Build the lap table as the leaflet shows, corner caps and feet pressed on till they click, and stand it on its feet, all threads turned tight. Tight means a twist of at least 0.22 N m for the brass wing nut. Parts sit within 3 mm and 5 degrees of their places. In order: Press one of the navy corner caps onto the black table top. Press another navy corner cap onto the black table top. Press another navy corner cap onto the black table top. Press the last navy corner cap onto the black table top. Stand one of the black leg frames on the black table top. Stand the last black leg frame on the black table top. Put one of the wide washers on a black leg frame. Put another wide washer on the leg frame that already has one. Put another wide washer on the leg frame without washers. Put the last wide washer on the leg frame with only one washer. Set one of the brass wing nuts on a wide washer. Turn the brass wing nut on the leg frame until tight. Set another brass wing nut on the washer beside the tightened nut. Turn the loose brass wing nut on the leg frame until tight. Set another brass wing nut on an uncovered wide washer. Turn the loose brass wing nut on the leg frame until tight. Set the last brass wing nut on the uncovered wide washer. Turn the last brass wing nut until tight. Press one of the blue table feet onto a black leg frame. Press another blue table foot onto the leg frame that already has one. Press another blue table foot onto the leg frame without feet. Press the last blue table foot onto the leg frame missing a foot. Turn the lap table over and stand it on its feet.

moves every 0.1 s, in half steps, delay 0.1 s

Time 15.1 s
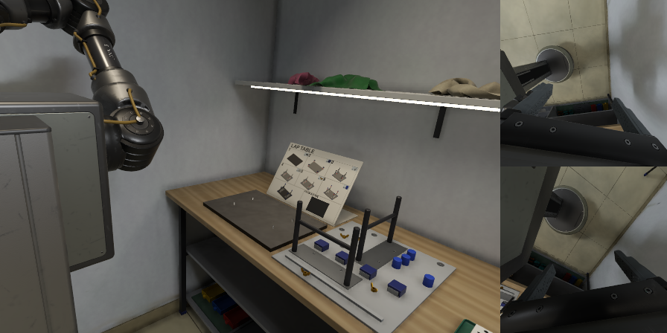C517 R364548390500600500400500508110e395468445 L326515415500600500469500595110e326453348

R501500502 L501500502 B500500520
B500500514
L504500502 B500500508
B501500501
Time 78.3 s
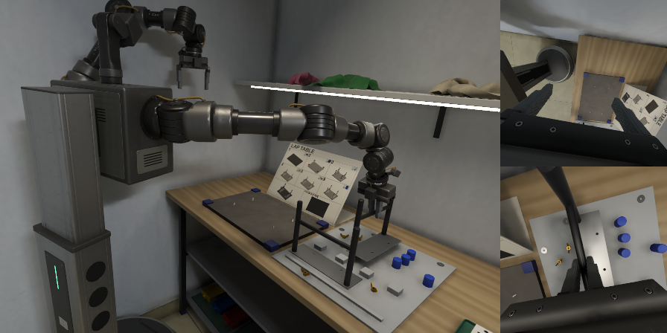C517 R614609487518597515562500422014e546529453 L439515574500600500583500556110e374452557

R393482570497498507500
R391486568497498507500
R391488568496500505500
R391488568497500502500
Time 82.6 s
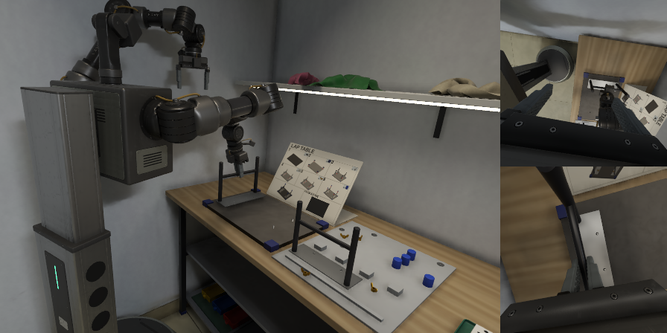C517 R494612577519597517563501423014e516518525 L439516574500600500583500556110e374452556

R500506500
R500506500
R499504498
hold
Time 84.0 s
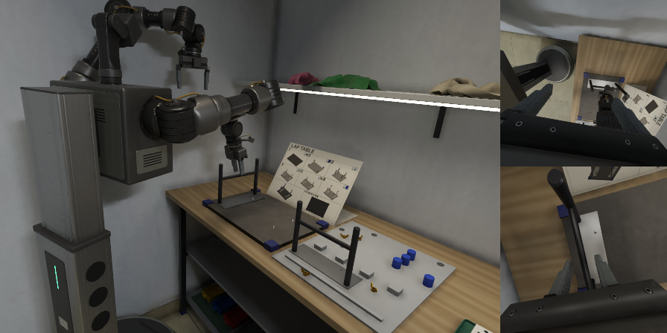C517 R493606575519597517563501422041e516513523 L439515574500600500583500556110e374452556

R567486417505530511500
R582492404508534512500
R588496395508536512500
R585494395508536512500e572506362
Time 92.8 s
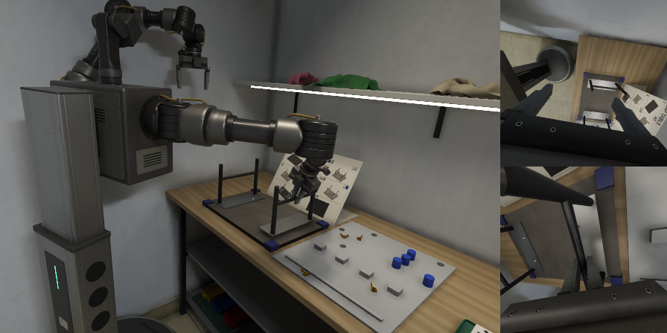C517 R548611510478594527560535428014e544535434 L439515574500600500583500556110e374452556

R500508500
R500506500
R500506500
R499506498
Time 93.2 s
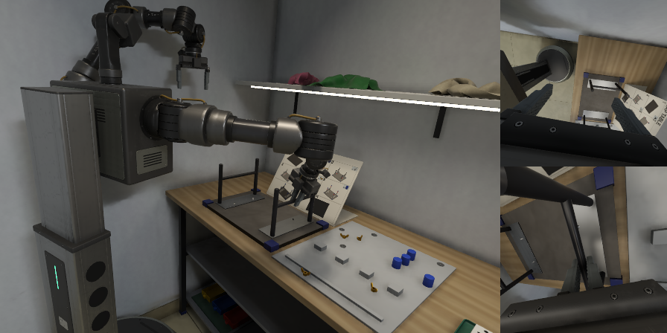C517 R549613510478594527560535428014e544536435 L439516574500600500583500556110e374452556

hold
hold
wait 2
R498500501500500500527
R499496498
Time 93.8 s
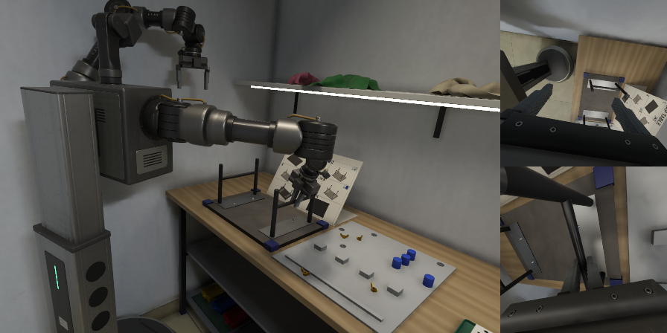C517 R548614510478594527560535428014e544536435 L439516574500600500583500556110e374452556

R502482496
R506466491
R510456486
R511452480
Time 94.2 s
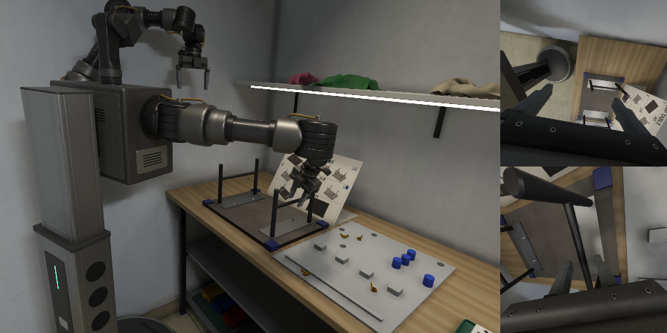C517 R549609508478594527560535428041e544535434 L439516574500600500583500556110e374452556

R503466469
R496484452
R491494428
R488496413
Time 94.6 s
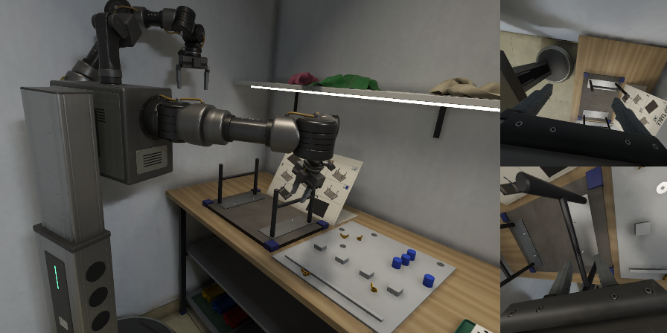C517 R550603500478594527560535428041e542533427 L439516574500600500583500556110e374452556

R487498421
R488500440
R494500470
hold
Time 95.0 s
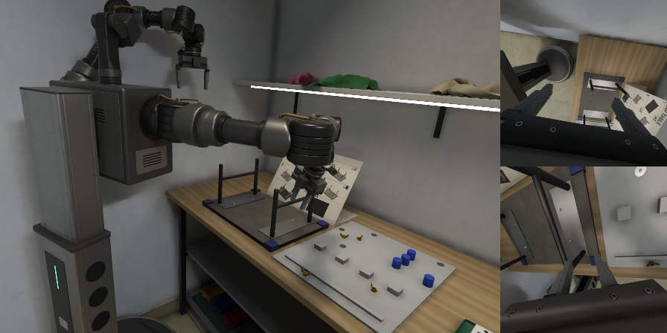C517 R547603486478594527560535428041e536533414 L438515573500600500583500556110e374452556

hold
hold
hold
hold
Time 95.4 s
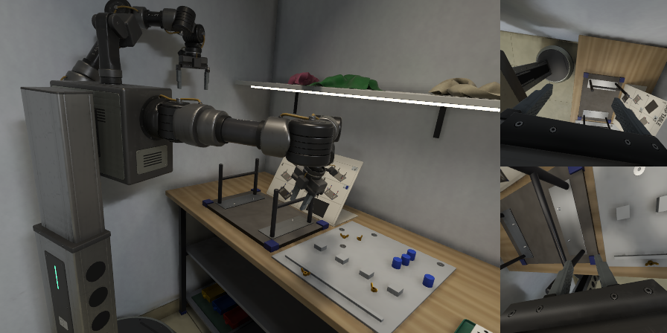C517 R547603486478594527560535428041e536533413 L439516574500600500583500556110e374452556

B500500498
B500500493
B500500485
B500500476
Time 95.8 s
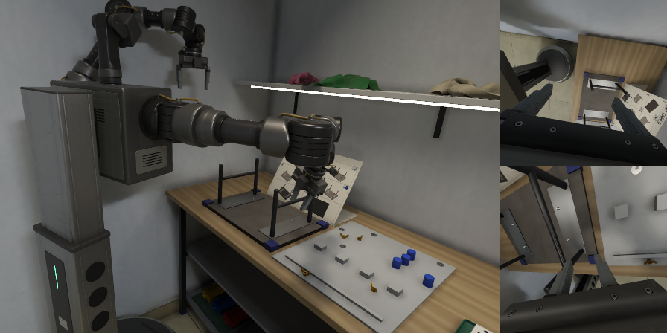C517 R547603484478594527559535427041e535533412 L440516573500600500583500555110e375452556

R499500496 B500500469
L502500496 B500500462
B500500455
B500500448
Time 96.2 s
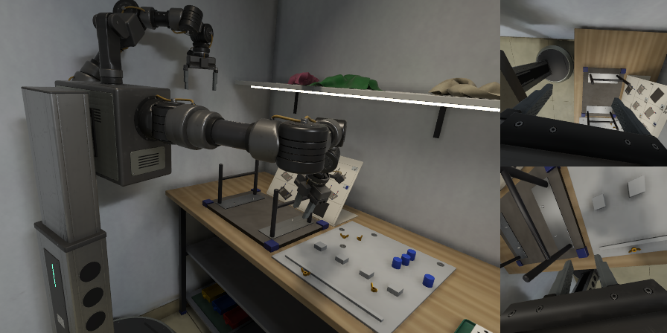C517 R547603467481594529551535422041e529533399 L450516567500600500588500547110e382452557

R499500498500502500500 B500500442
B500500438
B500500431
R499498498 B500500426
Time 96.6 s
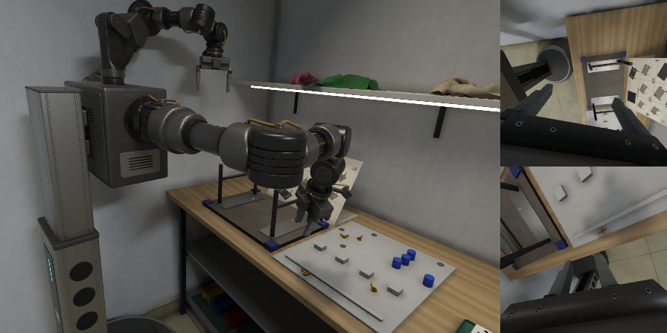C517 R544603439487594532536535413041e515533376 L465516555500600500595500531110e396452557

B500500422
L501498497 B500500421
B500500418
B500500416
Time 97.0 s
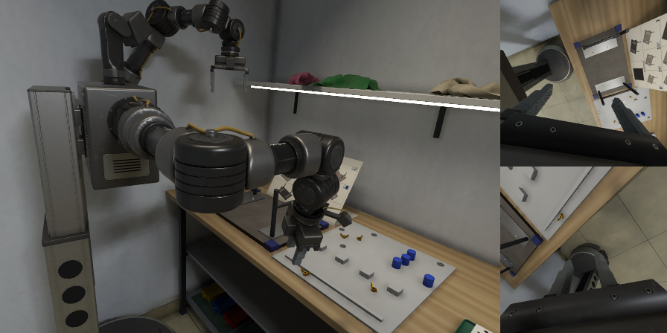C517 R531603404494594534515535408041e489533349 L482515534500600500600500508110e415452552

R499500498 B500500415
B500500414
B500500416
B500500416
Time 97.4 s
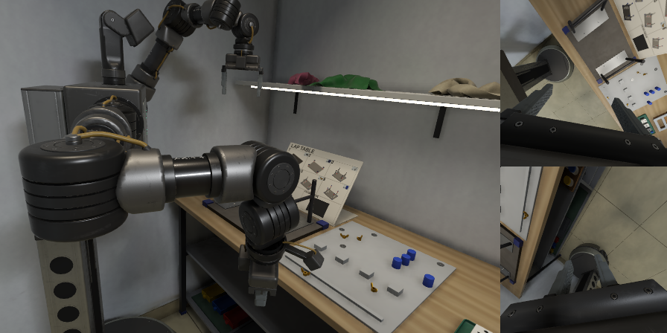C517 R509603369503594535492535407041e455533328 L494515508500600500598500482110e433452542

B500500419
B500500422
B500500426
L499500503 B500500429
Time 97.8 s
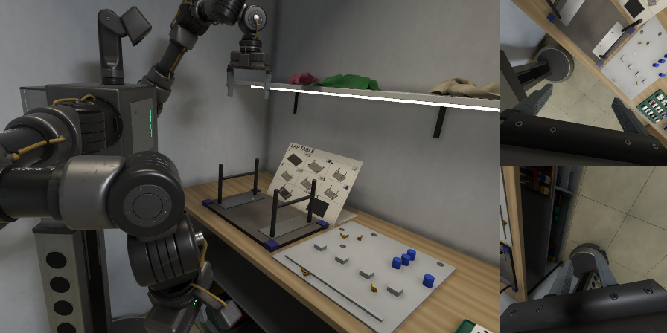C517 R481603343511594533470535411041e417533316 L499515482500600500591500460110e448452529

R501498502 B500500434
B500500439
B500500446
R501500502 B500500452
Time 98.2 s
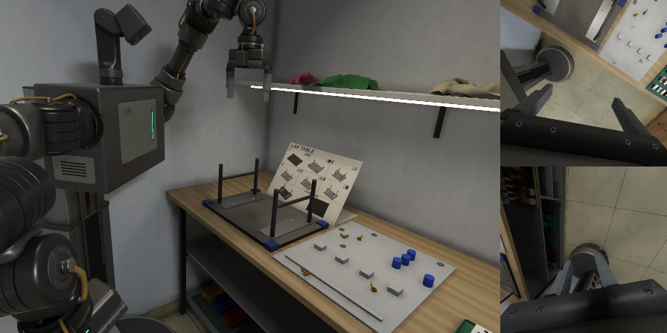C517 R454603328518594530453535419041e385533313 L498515460500600500582500443110e458452516

L501500504 B500500459
R502500503 B500500466
B500500474
B500500482
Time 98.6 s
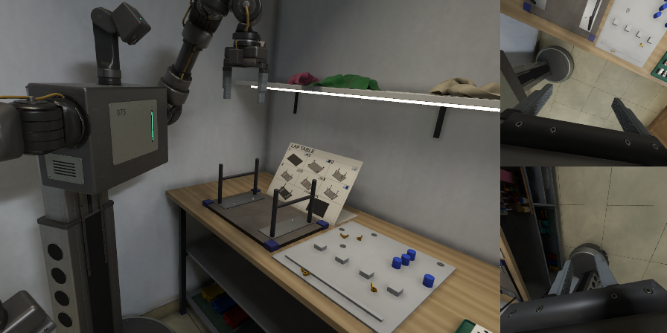C517 R437603321521594528444535425041e365533314 L496515448500600500575500434110e463452507

R501498502 B500500490
R504498502500498500500 L502500503 B502500496
B509500500
B522500501
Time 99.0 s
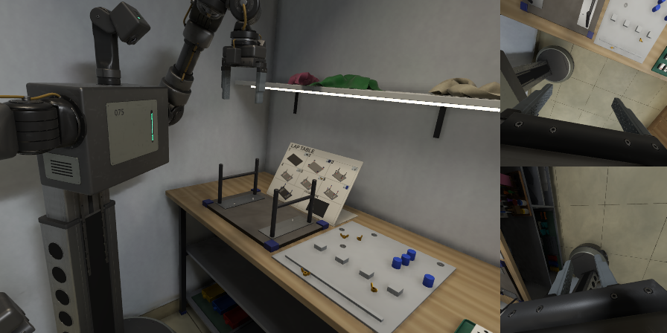C517 R434603320522594528443535426041e360533315 L496515445500600500573500432110e464452504

R504502499 B535500500
B546500500
B554500500
B561500500
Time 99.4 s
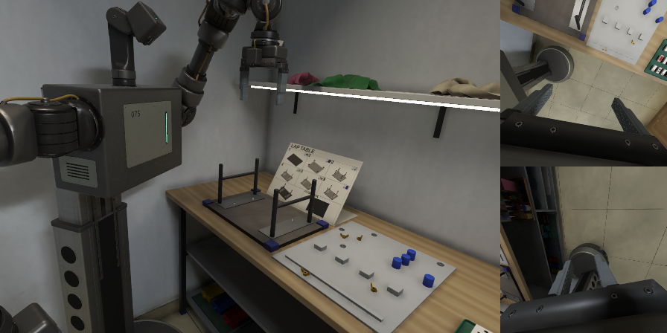C517 R449603315522594527443535426041e373533311 L511515440500600500573500432110e477452500

B565500500
B564500500
L500500500 B562500500
B557500500
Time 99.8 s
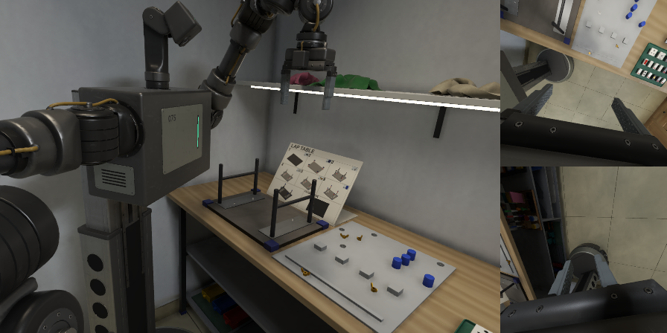C517 R475603307521594528443535426041e398533303 L537516432500600500573500432110e503452492

B549500500
B539500499
B527500499
B514500500
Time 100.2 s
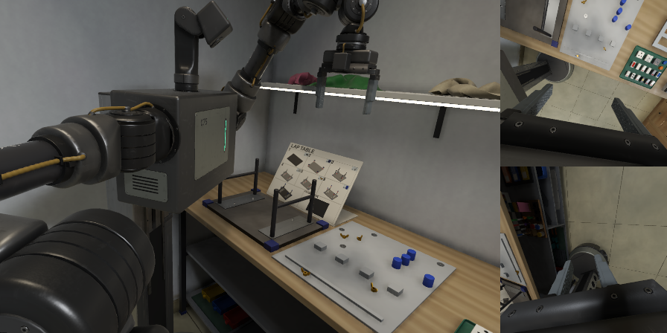C517 R494603301521594528443535426041e418533296 L557516426499600500573501432110e523452485

B504500502
B499500508
B499500516
B500500524
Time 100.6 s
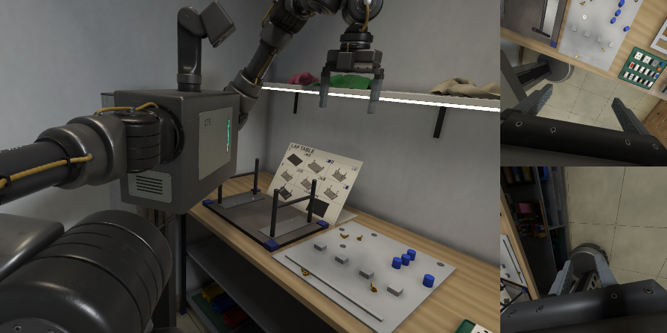C517 R497603301521594528444535425041e423533295 L557515427500600500574500433110e526452485

B500500532
R506500501 L507502503 B500500540
B500500546
R499498503 B500500551
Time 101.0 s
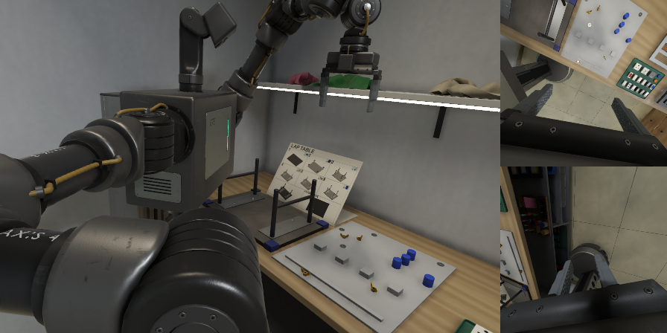C517 R513603307518594530452535420041e437533293 L561516438500600500580500440110e523452492

B500500558
B500500563
R503500501 L502502503 B500500569
B500500574
